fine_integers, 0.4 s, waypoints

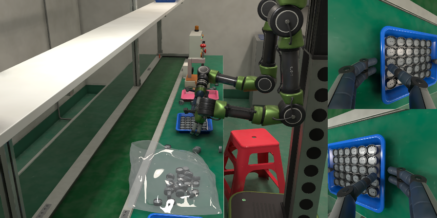R 444 -152 28, 22 40 -89, 18 -91 -37, 24, tips 0 -21 145, 12 20 146, -12 20 146. L 426 73 28, 29 -35 -89, -3 -93 36, 24, tips 0 21 145, 12 -20 146, -12 -20 147. Base. Camera 304 1668 749, 16 -92 -36, -99 -16 -2
44411,-15158,2811,-27156,-1860,-3504,2388,0,-2074,14515,1151,2025,14626,-1152,2025,14626,42597,7272,2781,27396,408,4093,2367,0,2073,14514,1151,-1974,14634,-1152,-2033,14696,0,0,0

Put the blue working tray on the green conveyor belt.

44412,-15157,2663,-27168,-1861,-3512,1611,0,-1723,14515,1152,1675,14626,-1151,1675,14626,42626,7266,2739,27399,412,4097,1480,0,1723,14514,1152,-1574,14634,-1151,-1483,14596,0,3,2
